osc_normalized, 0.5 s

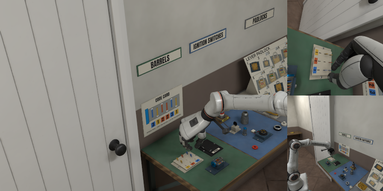R 626 189 81, 28 -22 -93, 33 94 -13, 0, tips 22 51 176, 22 82 178, 9 62 105, -14 57 94, -30 56 84. Base. Camera -526 939 1144, 79 -36 -49, -45 -89 -8

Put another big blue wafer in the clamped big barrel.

[0.043, 0.031, -0.031, 0.138, -0.179, 0.500, 1.00, 0.000, 0.000, 0.000, 0.000, 0.000, 0.000, 0.000, 0.000, 0.000, 0.000, 0.000, 0.000, 0.000, 0.000, 0.000, 0.000, 0.000, 0.000]
